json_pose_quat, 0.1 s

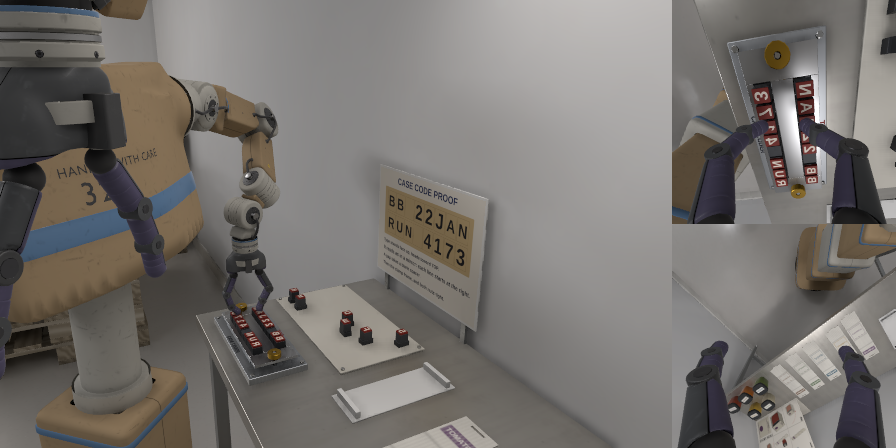R 338 -371 481, 0 0 -100, 0 100 0, 126, tips 0 -74 146, 0 74 147. L 78 377 72, 0 -1 -100, 80 60 0, 36, tips 0 26 146, 0 -26 146. Base. Camera 580 -618 630, -26 92 -30, 96 28 0
{"right": {"position": [0.338, -0.371, 0.481], "rotation": [0.001, 0.000, -1.000, 0.001], "gripper": 0.126, "thumb": [0.000, -0.074, 0.146], "index": [0.000, 0.074, 0.147]}, "left": {"position": [0.078, 0.377, 0.072], "rotation": [0.002, 0.449, 0.894, -0.002], "gripper": 0.036, "thumb": [0.000, 0.026, 0.146], "index": [0.000, -0.026, 0.146]}, "base": [0.000, 0.000, 0.000]}

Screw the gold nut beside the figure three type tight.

{"right": {"rotation": [0.002, 0.000, -1.000, 0.000]}, "left": {"position": [0.115, 0.337, 0.072], "rotation": [0.002, 0.312, 0.950, -0.002]}}
